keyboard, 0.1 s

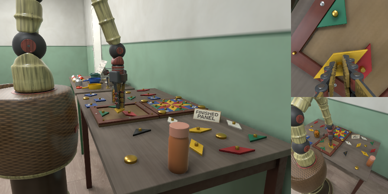R -141 290 1060, 0 100 -2, 46 1 89, 12. Base. Camera 371, 0 23 97, 100 0 0

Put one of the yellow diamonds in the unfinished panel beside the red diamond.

> d1 f5 w3 x12
